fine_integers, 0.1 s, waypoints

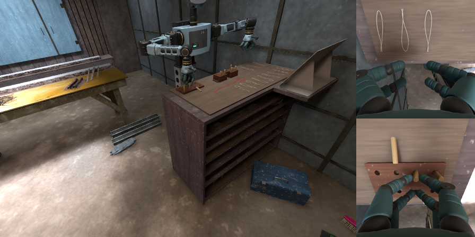R 401 -330 941, 0 0 -100, 1 -100 0, 10, tips 19 -13 131, 19 14 131, -19 8 131, -19 -8 131. L 343 358 1024, 0 0 -100, 0 -100 0, 34, tips 19 25 109, 19 -25 110, -19 -25 110, -19 25 110. Base. Camera 1301 -957 1403, -71 41 -57, 55 83 -8
40123,-32981,94104,31391,163,27,1011,1889,-1262,13149,1857,1369,13117,-1857,776,13097,-1857,-780,13098,34344,35755,102444,31412,21,10,3400,1857,2507,10945,1857,-2514,10958,-1857,-2514,10958,-1857,2508,10961,0,0,0

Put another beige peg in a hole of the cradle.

40105,-32999,94023,31429,4,-84,895,1889,-1151,13143,1857,1320,13059,-1857,562,13091,-1857,-566,13091,34369,35808,102425,31396,127,39,3430,1857,2504,10953,1857,-2542,10969,-1857,-2542,10969,-1857,2536,10972,-21,-2,-1
